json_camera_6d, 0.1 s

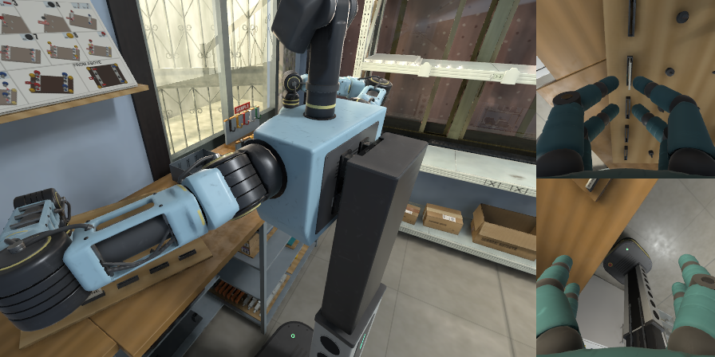R 82 -152 1033, 0 86 52, 99 -5 9, 112, tips 19 -66 131, 19 66 131, -19 66 131, -19 -66 131. L -482 248 668, 0 85 52, -59 -42 69, 14, tips 19 15 131, 19 -15 131, -19 -15 131, -19 16 131. Base. Camera 676, 0 -86 -52
{"right": {"position": [0.082, -0.152, 1.033], "rotation": [-0.101, -0.514, 0.852, 0.995, -0.050, 0.088], "gripper": 0.112, "thumb": [0.019, -0.066, 0.131], "index": [0.019, 0.066, 0.131], "middle": [-0.019, 0.066, 0.131], "ring": [-0.019, -0.066, 0.131]}, "left": {"position": [-0.482, 0.248, 0.668], "rotation": [-0.806, 0.306, -0.507, -0.593, -0.420, 0.687], "gripper": 0.014, "thumb": [0.019, 0.015, 0.131], "index": [0.019, -0.015, 0.131], "middle": [-0.019, -0.015, 0.131], "ring": [-0.019, 0.016, 0.131]}, "base": [0.000, 0.000, 0.000]}

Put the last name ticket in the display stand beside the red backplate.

{"right": {"position": [0.082, -0.152, 1.033], "rotation": [-0.102, -0.514, 0.852, 0.995, -0.050, 0.089], "gripper": 0.112, "thumb": [0.019, -0.066, 0.131], "index": [0.019, 0.066, 0.131], "middle": [-0.019, 0.066, 0.131], "ring": [-0.019, -0.066, 0.131]}, "left": {"position": [-0.481, 0.261, 0.679], "rotation": [-0.808, 0.303, -0.505, -0.589, -0.421, 0.690], "gripper": 0.014, "thumb": [0.019, 0.016, 0.131], "index": [0.019, -0.016, 0.132], "middle": [-0.019, -0.016, 0.131], "ring": [-0.019, 0.015, 0.131]}, "base": [0.000, 0.000, 0.001]}
